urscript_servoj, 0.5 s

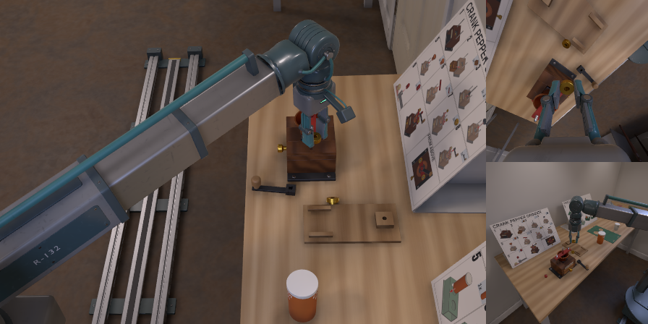R joints 54 100 151 151 -1 -99 -93, 495 -609 172, 0 -2 -100, -63 78 -2, 24. Torso joints 597. Camera -441 -549 1096, 68 7 -73, 3 -100 -7
servoj([0.9360, 1.7456, 0.151, 0.151, -0.0150, -1.7269, -1.6197])
rq_move(191)
set_torso([0.597])

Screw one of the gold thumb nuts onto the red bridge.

servoj([0.8843, 1.7448, 0.168, 0.168, 0.0016, -1.7441, -1.9058])
rq_move(222)
